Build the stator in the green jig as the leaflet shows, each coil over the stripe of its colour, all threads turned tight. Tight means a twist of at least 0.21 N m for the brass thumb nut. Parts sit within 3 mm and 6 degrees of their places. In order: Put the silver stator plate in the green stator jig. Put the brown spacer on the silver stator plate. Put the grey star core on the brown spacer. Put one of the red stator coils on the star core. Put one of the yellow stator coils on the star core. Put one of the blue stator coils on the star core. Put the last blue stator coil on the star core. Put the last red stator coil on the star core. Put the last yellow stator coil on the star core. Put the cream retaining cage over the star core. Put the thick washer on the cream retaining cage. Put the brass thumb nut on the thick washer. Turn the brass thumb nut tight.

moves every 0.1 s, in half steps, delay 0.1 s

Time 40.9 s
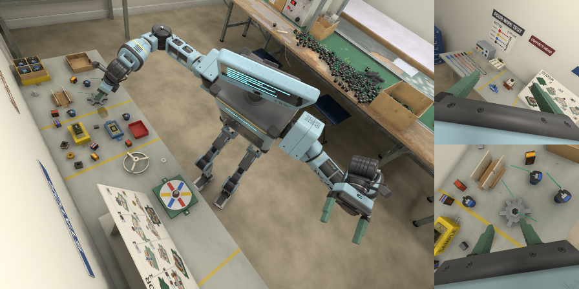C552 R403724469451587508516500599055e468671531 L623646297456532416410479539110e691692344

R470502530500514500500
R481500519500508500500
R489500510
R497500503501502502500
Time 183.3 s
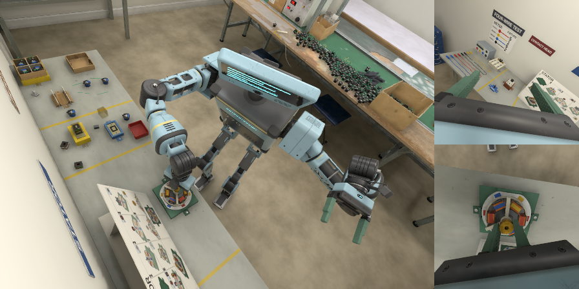C552 R509723352500600499579499439028e475666421 L623646297456532416410479539110e690692344

R500502500499616498500
R500502500499616498500
R502502499499618498500e502488499
R502502499499616498500
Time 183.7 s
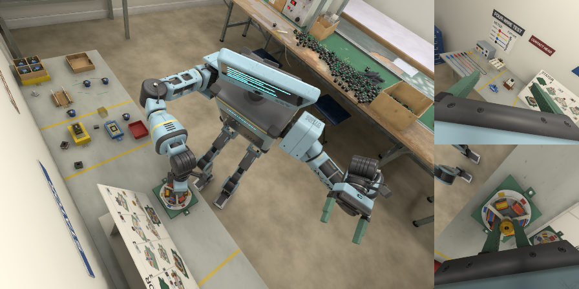C552 R509724352500600499503499400028e475665421 L623646297456532416410479539110e690692344

R502502499499616498500
R500502500499616498500
R500502500499616498500e503486501
R500502500499616498500
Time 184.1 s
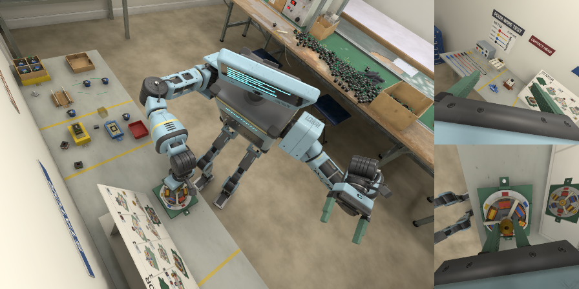C552 R509724352500600499424499435028e475662421 L623646297456532416410479539110e690692344

R500502500499616498500
R499502498499618498500
R499502498501616497500
R499502498501616497500
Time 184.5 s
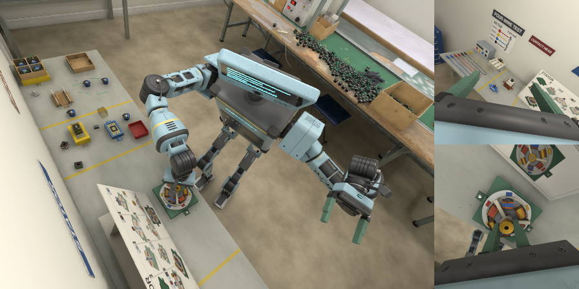C552 R510724352500600499402500518028e476660421 L623646297456532416410479539110e690692344

R499502498499616498500e503482503
R499502498499616498500
R499502498499616498500
R499502498499618498500
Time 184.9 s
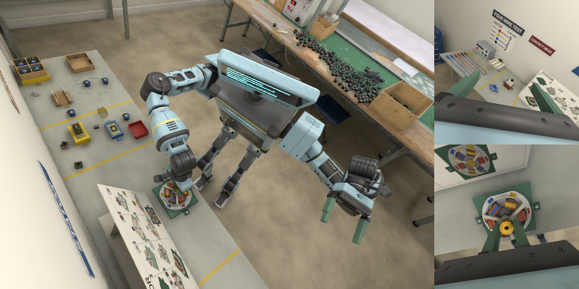C552 R510724352500600499451501587028e477657421 L623646297456532416410479539110e690692344

R500502500499618498500
R498502501500616500500
R498502501500616500500e510478498
R498502501499614498500
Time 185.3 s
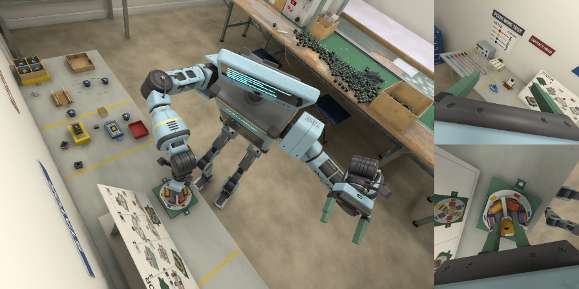C552 R510724352500600499537501593028e478654421 L623646297456532416410479539110e690692344

R498502501499576498500
R498502501502530499500
hold
hold
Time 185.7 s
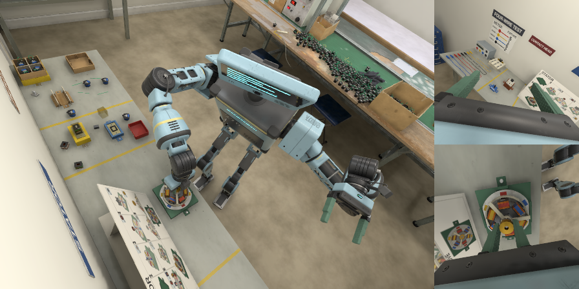C552 R510724352500600499574501567028e479651421 L623646297456532416410479539110e690692344

R498502501500500500510
R498502501500500500506
R500500500
hold
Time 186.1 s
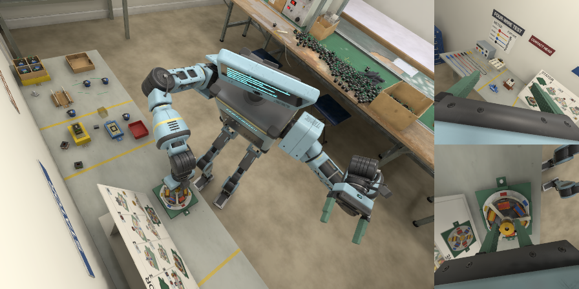C552 R509724352500600499574501567034e479651421 L623646297456532416410479539110e690692344

R502498499500482500500
R500498500500438500500
R498500501500404500500
R500502500500392500500
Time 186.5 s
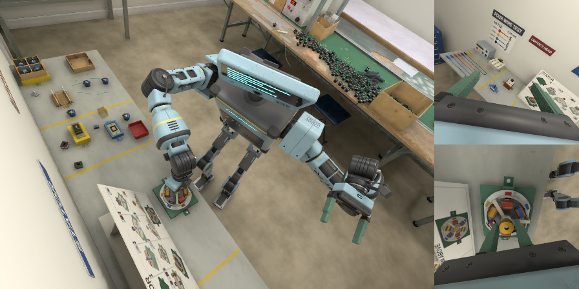C552 R509724352501600499550501587034e479652421 L623646297456532416410479539110e690692344

R502500499499392503500
R500500500499392503500e496512499
R500500500501390502500
R500500500500390500500
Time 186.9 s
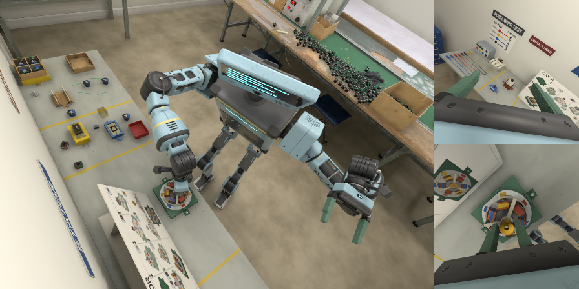C552 R509724352500600499471501596034e477655421 L623646297456532416410479539110e690692344

R500502500500390500500
R500500500498390501500e497508499
R500500500498392501500
R500498500498392501500
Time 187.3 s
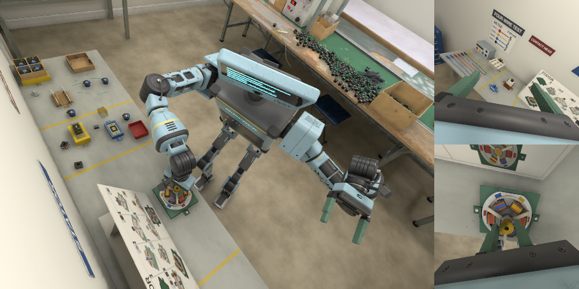C552 R510724352500600499409501542034e476659421 L623646297456532416410479539110e690692344

R500500500501390502500
R500500500501390502500
R500500500500390500500
R500500500500390500500e497508499
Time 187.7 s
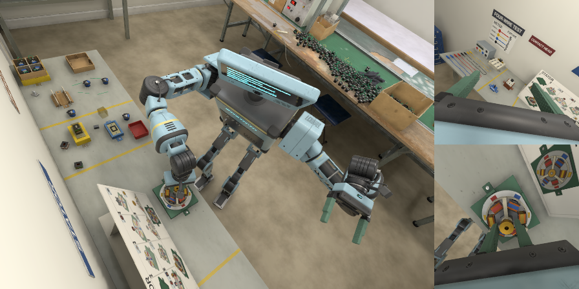C552 R509724352500600499408500461034e475661421 L623646297456532416410479539110e690692344

R500502500498392501500
R502500499498392501500
R500500500501390502500
R500500500501390502500e500502500
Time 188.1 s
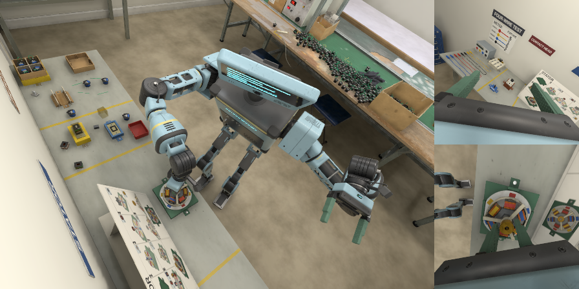C552 R510724352501600498466499406034e475664421 L623646297456532416410479539110e690692344

R500500500500406500500
R500500500500446500500
R499500498500480500466
hold
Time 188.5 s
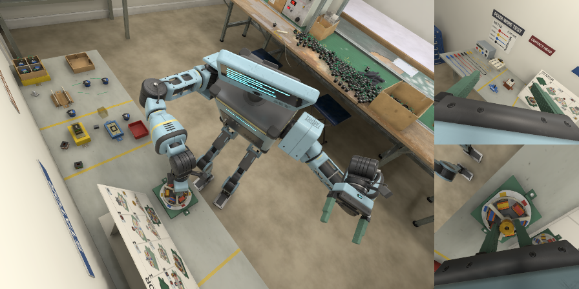C552 R509724352501600499521499402034e475665421 L623646297456532416410479539110e691692344

hold
hold
R500500500500518500500
R500500500500564500500
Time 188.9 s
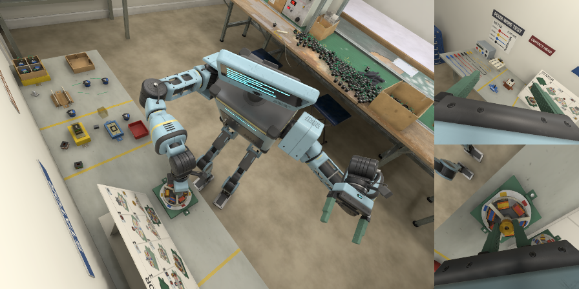C552 R509724352501600499520499402028e475665421 L623646297456532416410479539110e691692344

R500500500500602500500
R500500500500612500500
R500500500499614498500e502488499
R500500500499616498500
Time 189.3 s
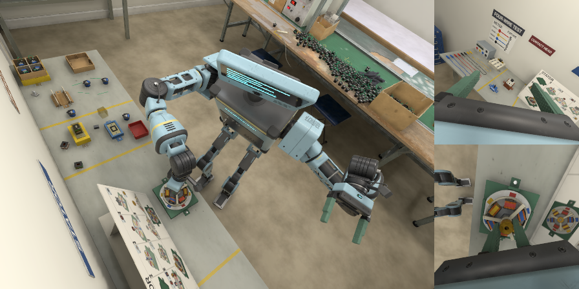C552 R509724352500600499449499414028e475664421 L623646297456532416410479539110e691692344

R500500500499616498500
R500500500501616497500
R500500500501616497500e504482501
R500500500502616499500
